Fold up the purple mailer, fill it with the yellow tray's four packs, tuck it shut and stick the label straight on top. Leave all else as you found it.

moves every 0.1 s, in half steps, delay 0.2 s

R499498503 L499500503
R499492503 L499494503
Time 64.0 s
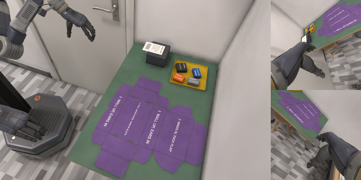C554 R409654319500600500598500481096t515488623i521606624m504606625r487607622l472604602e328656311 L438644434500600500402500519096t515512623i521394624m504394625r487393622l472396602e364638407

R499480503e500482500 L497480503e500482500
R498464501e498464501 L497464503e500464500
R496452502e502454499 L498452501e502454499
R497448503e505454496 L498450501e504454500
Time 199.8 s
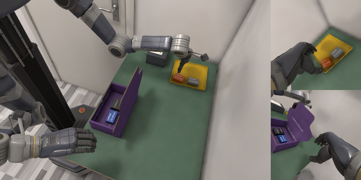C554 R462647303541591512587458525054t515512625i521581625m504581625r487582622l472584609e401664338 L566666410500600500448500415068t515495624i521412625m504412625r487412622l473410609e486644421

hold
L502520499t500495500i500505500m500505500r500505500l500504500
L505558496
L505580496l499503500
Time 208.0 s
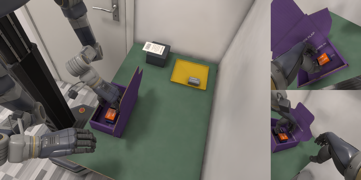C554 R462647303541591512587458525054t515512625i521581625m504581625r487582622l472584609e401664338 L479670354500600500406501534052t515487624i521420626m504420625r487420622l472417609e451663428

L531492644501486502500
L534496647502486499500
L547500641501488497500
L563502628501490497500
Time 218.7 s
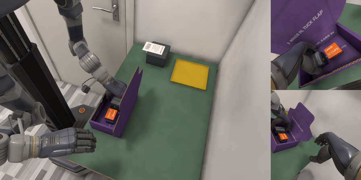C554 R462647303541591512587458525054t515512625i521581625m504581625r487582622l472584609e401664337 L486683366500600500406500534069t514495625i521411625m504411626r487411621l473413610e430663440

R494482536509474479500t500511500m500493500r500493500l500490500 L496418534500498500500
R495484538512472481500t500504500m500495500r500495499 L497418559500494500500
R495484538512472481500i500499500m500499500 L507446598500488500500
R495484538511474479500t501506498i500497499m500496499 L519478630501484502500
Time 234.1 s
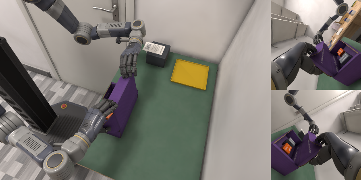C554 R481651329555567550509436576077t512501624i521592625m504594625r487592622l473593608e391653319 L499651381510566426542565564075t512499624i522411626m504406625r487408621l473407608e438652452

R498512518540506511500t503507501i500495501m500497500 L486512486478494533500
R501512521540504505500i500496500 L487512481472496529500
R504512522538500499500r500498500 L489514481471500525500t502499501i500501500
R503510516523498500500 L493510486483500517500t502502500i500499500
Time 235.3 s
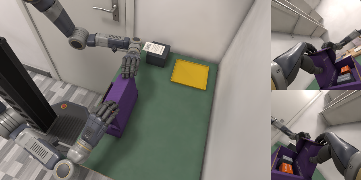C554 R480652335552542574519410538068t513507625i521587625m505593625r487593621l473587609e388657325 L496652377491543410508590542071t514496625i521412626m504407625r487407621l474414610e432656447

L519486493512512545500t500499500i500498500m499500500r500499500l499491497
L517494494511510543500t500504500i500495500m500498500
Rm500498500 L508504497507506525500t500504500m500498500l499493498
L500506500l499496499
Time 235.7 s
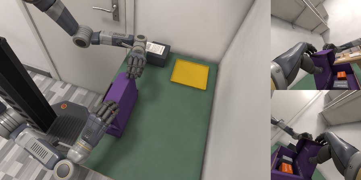C554 R480652335552542574519410538072t514505625i521590625m504594625r487594621l473588609e388657325 L499649376472545415487586550069t515495625i521413626m504410625r487410621l473415610e439652447

hold
hold
R498500501500500500500 L498500501500500500500t501500500
hold
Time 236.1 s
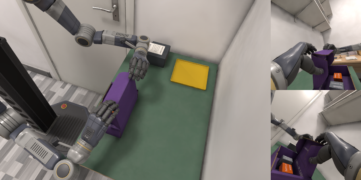C554 R480652335552542574519410538072t514504625i521590625m504594625r487594621l473588609e388657325 L499649376464544418479582553076t515499625i521409626m504408625r487408621l473408608e441651447

hold
hold
Lt500499500
Rt501503500i500497500
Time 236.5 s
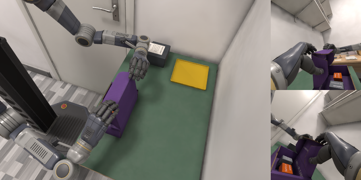C554 R480652334552542574520410538073t514504625i521590625m504594625r487593621l473588609e388657325 L500650376464544418479582553076t515500624i521409626m504408625r487408621l473408608e441651447

R500506506m500497500r501498500 L497504499t500498500
R496510512496498495500 L489510500497498492500
R481514517486496484500t501501500m500498500 L472514504494498472500
R466518525477494472500 L457518509493500456500
R463522528476494468500t501500500i500498500 L452520513493502450500i500501500
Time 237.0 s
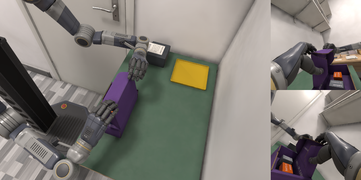C554 R479653335553542574516410540072t514504625i521590625m504593625r487593621l473588609e387657325 L498651376467545417483584552075t515498624i521408626m504408625r487408621l473408608e440651447

R462524524477492470500 L453524512493502450500
R464528519477490470500i500499500 L458530513492504454500
R469528513477490470500 L464530513494506460500t501499500i500502500
R477518506476492479500 L476520511505504466500
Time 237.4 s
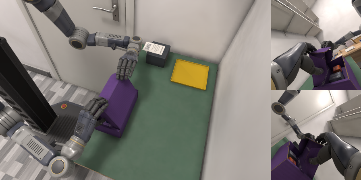C554 R472657339559542569495417555073t514502624i521589625m504592625r488592621l473588609e383659328 L489656378484549414515587547076t514498624i521407625m504408625r487408621l473408608e432656448

R484508502471496489500 L486508507516504473500i499504500
R489502500471498496500t500501500r500499500 L490500508520504478500t501498500
R491500499470498498500 L494498506523502481500
R493496498470498500500 L496498506524502483500i500504500
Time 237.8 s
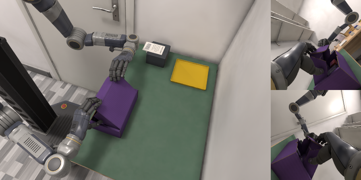C554 R467661340562547562482431570073t515502624i521589625m504592625r488591621l473588609e381660329 L485660381494557418537578551076t515499624i521407625m504408625r487408621l473408608e428658449

R495488498470498506500t500499500i500503500r500502500l499506499 L496496506522502484500t500501500
R495468493468502518500 Li500505500
R497454491473508531500l500504499
R500458494486514545500 Li500505501
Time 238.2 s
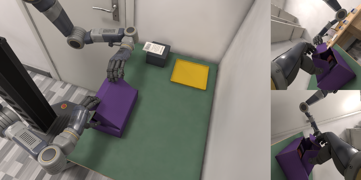C554 R466660339560562550483448584074t515502624i521591625m504592625r488592621l472592608e381660328 L485659382501569428547564561075t515498624i521407625m504408625r487408621l473408608e428657450

R505468496500520553500 Li500505501
R508472497505524556500 Li500506501
R508474497505526556500
R505474496503526556500
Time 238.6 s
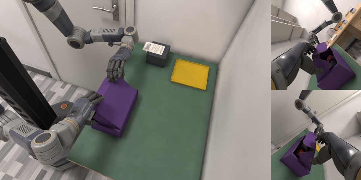C554 R466653337539584539511454588075t515502624i521592625m504592625r488593621l473594608e386657323 L485660382501569428547563562076t515498624i521407625m504408625r487408621l473408608e428657450

R505478496503522550500
R504486499503514527500 Li500507501
Lm501500500
R496498501500500500500
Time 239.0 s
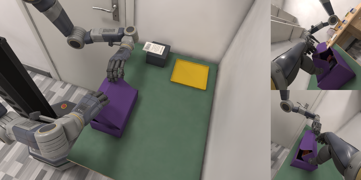C554 R467648336511592536542462583075t515502624i521592625m504592625r488593621l473594608e394652318 L485659382501569428547563561076t515498624i521407625m504408625r487408621l473408608e428657450

hold
R500500506501506504500t500506500i500493500m500494500r500493500l500495502
R507498525505526515500t500512500i500486500m500488500r500487500l500489502
R512496545507546525500t500512500m500488500r500488500l500488501 Li499507501m500501501
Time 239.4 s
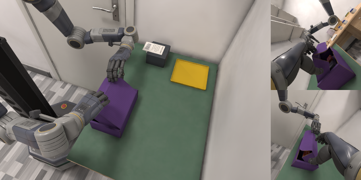C554 R466648336510592537543463582074t515502624i521592625m504592625r488592621l473593608e394652318 L485659382501569428547563561075t515498624i521408625m504408625r487408621l473408608e428657450

R512496551508554529500t500507500i500497500m500499500r500495500l500494500
R512496551510554528500t500499500i500499500m500499500l500501499 L501502502502498499500
R511500549511554530500t500502500i500498500m500499500r500499500l500499500
R513504548511554530500t501517497i499490499m500493499l500499500 L502502499i499507500
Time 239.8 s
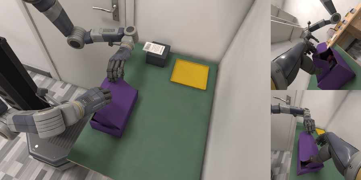C554 R469647345506592539574470560052t515514624i521580625m504582625r488580621l473581609e391655323 L484659383501569428547563561075t515498624i521408626m504408626r487408621l473408608e428657450

R514506550509552531500t500502500i500499500m500497500 Lm500500499
R511510549508550529500
R510518541508544523500
R506524530506534517500 L503494501
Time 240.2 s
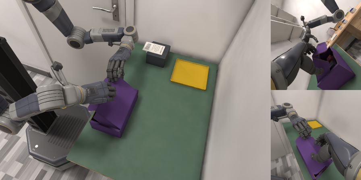C554 R472648356501590544596487524041t515520624i521575625m504577625r488579621l473581609e389658329 L484659382501570428547563562075t515498624i521408625m504408625r487408621l473408608e428657450

R499518515503518508500 L508472499504498501500
R494508506499504498500 L521458493515494499500
R492506503498500494500 L545472471535488498500i500499500e560466506
R492508501 L566500453551484499500i501495500
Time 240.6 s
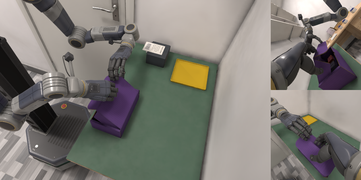C554 R473652362502588547600496503047t515515624i521578625m504578625r488579621l473581609e387659333 L486656382502572430546561564072t515498624i520414626m504408625r487408621l473408608e430657450

R492510501499500496500 L572528447552482498500i501494499
R492510503498500494500 L572550445550482497500
R492508503498498494500 L568562446545484496500i500498500
R492508503499498496500 L560566453539488497500
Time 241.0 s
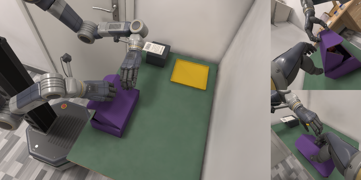C554 R472654362506589545600492503048t515515624i521578625m504579625r488579621l473581609e384660335 L501659374509592461538533586075t515498624i521409625m504408625r487408621l473408608e445648449

R492508503499500496500m500498501 L539572467527490497500
R492508503498500494500 L515568482515494499500
R492510503496500489500 L488550496
R494512502493500481500 L475528501
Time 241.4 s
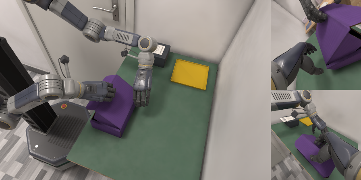C554 R471655362510589544599488503048t515515624i521578625m504579625r488579621l473581609e380661336 L512675366512598486530509595075t515498624i521408626m504408625r487408621l473408608e455638440

R498516501490498472500 L480512503
R501520497488498466500
R507520495492500471500
R513520493495500480500
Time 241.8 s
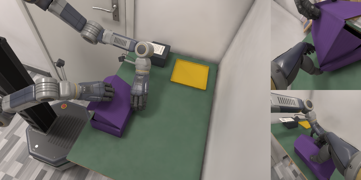C554 R472658362525589539596471505047t515515625i521578625m504578626r488579621l473581609e371663339 L509680366513598487530508595075t514498624i521408626m504408625r487408621l473408608e452641439

R518518491497500492500m500500499
R520516491501500504500t499501500
R523516492504500511500 Lt502499501
R519512493502500512500m500501500
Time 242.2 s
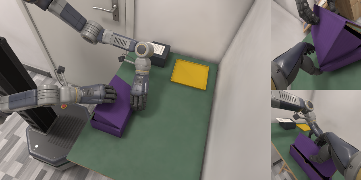C554 R475661361534587536592461506048t516514625i521578625m504577625r488579621l473581609e365664342 L509680366512598487530508595076t514499624i521408626m504408625r487408621l473408608e452641439

R511506496501500508500
Rt497503499 Lt503499500
hold
hold
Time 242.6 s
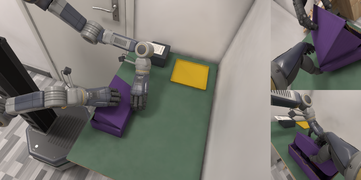C554 R478663360527588538595469506050t516513625i521578625m504578625r488579621l473581609e371663339 L509680366512598487530508595076t514498625i521408626m504408625r487408621l473408608e452641439

R494508500497500491500t497504500
R490516501494500483500
R489520504493500481500t497505500i500500501
R491520503493500479500t499504500i500498500r500494500l500495500 Lt503499500
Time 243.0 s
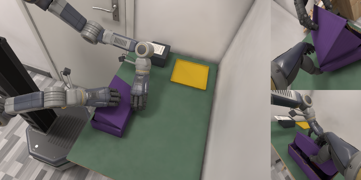C554 R478664360531588537593465506050t516514624i521579625m504579625r488579621l473581609e369663340 L509680366512598487530508595075t515498624i521408626m504408625r487408621l473408608e452641439

R491520503493500479500t500508500i500495500m500498500
R491518503493502486500t500509499m500497500 L498496501
R489506510494512508500t499508499i500495499r499500500l500498500 L503470503
R487494517494524532500t499505500i499497500m500498500 L508442510
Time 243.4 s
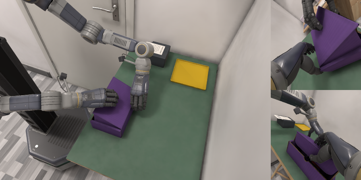C554 R476668360543584532588452508047t516516625i521578626m504579625r488575621l473577609e360664344 L509680366512598487530508595075t515498624i521408626m504408625r487408621l473408608e452641439

R486488520494530543500t499502500 L512428528501498497500t500501500
R487488517495532544500t500501500i499500500r501500500 L512432547500498500500t498501500
R492492513497526546500 L510438569496494501500e508492540
R495500510502516548500t500499500i501501500m500497500 L502448584491488503500
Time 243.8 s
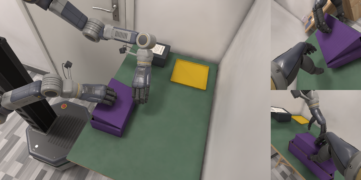C554 R473667363528594522596473493045t515518625i521576626m504580626r487577622l473575609e364664342 L511668370513598488530508595075t517498624i521408626m504408625r487408621l473408608e455638441

R496510506505508549500i501501500r500502500l500506500e596476476 L486460586482478509500
R497518503506502547500m500498500 L471470578472466512500
R496520499504500530500t500498500i500501500 L465476568469460513500
R494518500502500512500i500501500 L462480560467460514500
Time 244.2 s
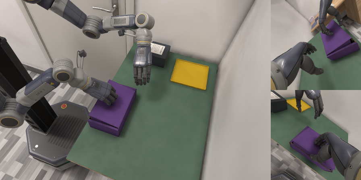C554 R472668365496598521598507482046t515517624i521577625m504580626r488578621l473579609e384660337 L511658387511597479516519597075t515498624i521408626m504408625r487408621l473408608e451641451

R492520501m499498500 L459482557467462514500
R494518500 L461484552471464513500
R496512499 L477490531484478508500
L493498509494492502500
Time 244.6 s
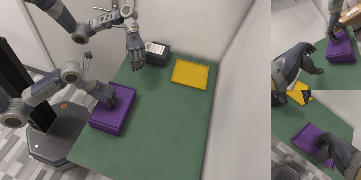C554 R471671365487597523597517482047t515516624i521578625m504578625r488578621l473581609e389659336 L502653400511590458485543589075t515498624i521408626m504408625r487408621l473408608e433654456

L501500497
hold
Rr499502501
hold
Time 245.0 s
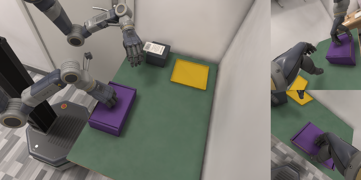C554 R472672365488597522597516482047t515516624i521578625m504577625r488577621l473581609e389659336 L501652403512588454477548585075t515498624i521408626m504408625r487408621l473408608e426658455

Rm500501501 L497498497
Rm500501501r500503501 L496498495
hold
Rm500502501
Rr499503501
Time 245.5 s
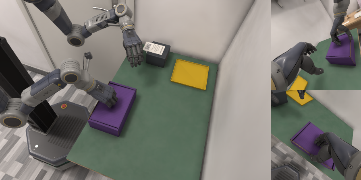C554 R471672365488597522597516482047t515516624i521578625m504577625r488578621l473581609e389659336 L501652402512588454478547585075t515498624i521408626m504408625r487408621l473408608e426658455

Rr499504501
R496496499 L500502517497492497500t500491500i500508500m500509500r500509500l500509501
R497476499 L500510549488476490500t500488500i500511500m500512500r500513500l500512501
R501460491503490501500 L502514571482464485500t500488500i500511500m500512500r500513500l500513500
R505458479500474500500r500499499 L500514578481460483500t500489500i500511500m500512500r500512500l500511500
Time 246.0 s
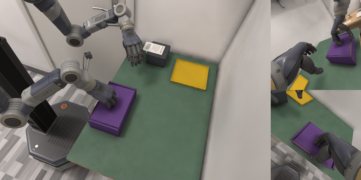C554 R471671365487597522597517482047t515516624i521578625m504579626r487580622l473581609e389659336 L501653405516587453475550583066t515494624i521413626m504413625r487414621l473414609e425658455

R509470467497462499500m500499500r500498499 L502514578481460483500t499490500i500512500m500512500r500512500l500511500
R512484462496454499500 L504516577481462483500t499491500i500513500m500511500r500510500l500505500
R515492459496450499500r500499500 L505516575481462483500t500491500i500506500m500505500r500505500l500504500
R515494459497448499500 L504518575483462483500t500497500i500504500m500503500r500502500
